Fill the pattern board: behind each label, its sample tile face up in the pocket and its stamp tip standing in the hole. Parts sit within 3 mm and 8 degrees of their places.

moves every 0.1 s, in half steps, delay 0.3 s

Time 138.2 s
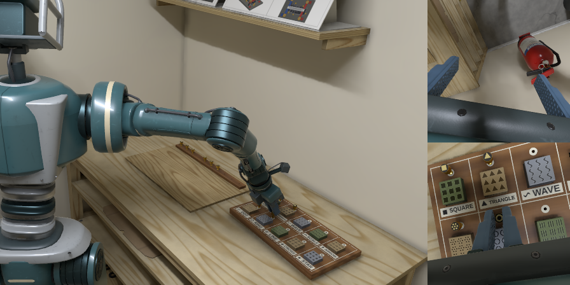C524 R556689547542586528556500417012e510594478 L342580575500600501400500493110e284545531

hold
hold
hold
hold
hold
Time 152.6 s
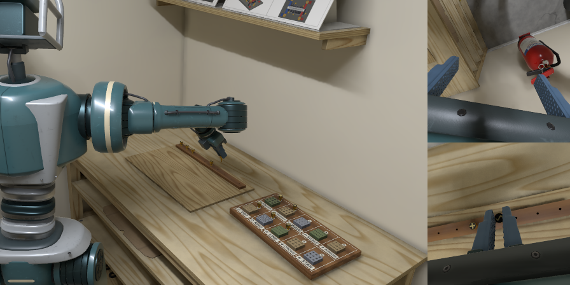C524 R517678623546582534559500419012e516609539 L342580576500600501400500493110e284545531

R573486415e507486402
R575490417500502500500e501490408
R575492417e493492412
R575494417500502500500
R573500415
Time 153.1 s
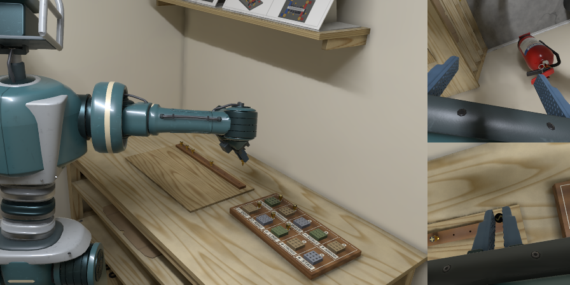C524 R536672602547582534558500419012e520604514 L342580576500600501400500493110e284545531

R575502417500502500500
R575504415
R575506415500502500500e481492444
R575510415e483496454
R573516419500502500500e486498466
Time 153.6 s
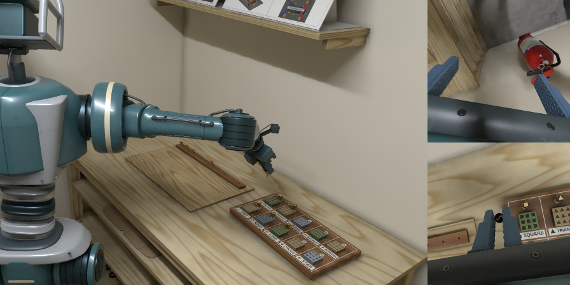C524 R556671580547582533557500418012e517601494 L342580575500600501400500493110e284545531

R573522419
R569528421500502500500
R563534427
R551538443500502498500
R537542458
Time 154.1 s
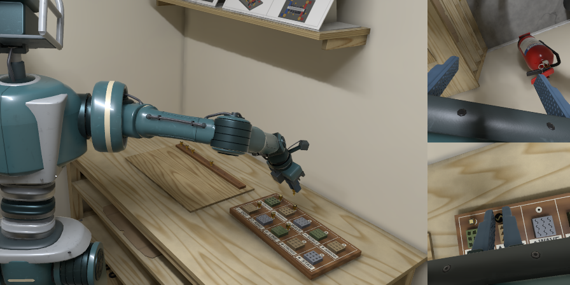C524 R575675558547582533556500417012e513599483 L342580575500600501400500493110e283545531

R522538476500502500500e504522506
R510532488e504520506
R504518496e504508508
Re502500504
hold
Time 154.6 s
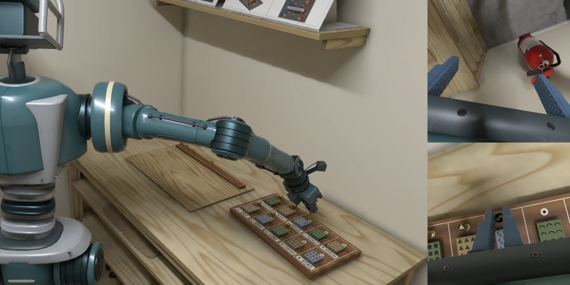C524 R585685546548582532555500416012e513601483 L342580576500600501400500493110e283545531

hold
R498502500
R496504498
R496504498
R498504498
